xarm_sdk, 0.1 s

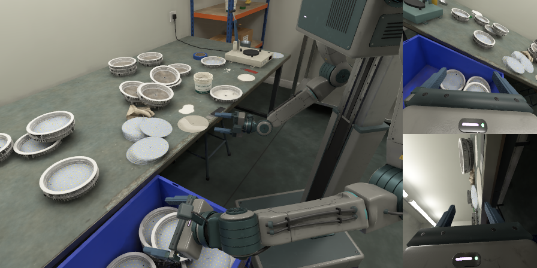R 363 -256 786, 92 -39 1, 0 -1 -100, 70. L 639 304 900, 70 -53 -47, -48 -85 24, 110. Camera 607 657 1412, -15 -79 -59, -98 19 -1
right.set_servo_cartesian([363.1, -256.4, 786.3, -89.6, -0.2, -113.0])
right.set_gripper_position(541)
left.set_servo_cartesian([638.8, 304.2, 900.1, 153.3, -57.9, -6.4])
left.set_gripper_position(850)

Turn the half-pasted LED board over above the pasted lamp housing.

right.set_servo_cartesian([395.5, -254.4, 756.0, -89.8, 0.2, -114.7])
right.set_gripper_position(231)
left.set_servo_cartesian([639.5, 304.1, 899.5, 153.4, -58.0, -6.5])
